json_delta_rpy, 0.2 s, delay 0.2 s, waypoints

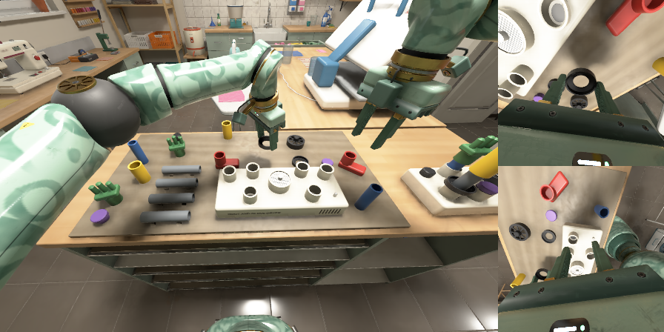R 450 -269 215, -1 3 -100, -93 -36 0, 40. L 571 -71 118, 11 -14 -98, 87 49 2, 55. Base. Camera 165 -3 429, 69 -2 -72, -3 -100 0

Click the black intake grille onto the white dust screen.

{"right": {"position": {"x": 111.2, "y": 36.4, "z": 0.0}, "rotation": {"roll": 3.2, "pitch": -0.2, "yaw": -13.6}}, "left": {"position": {"x": -67.7, "y": 72.2, "z": 30.0}, "rotation": {"roll": -0.2, "pitch": 1.1, "yaw": 0.4}, "grip": 0.45}, "base": {"forward": 0.4, "left": -0.6, "turn_left": 0.0}}
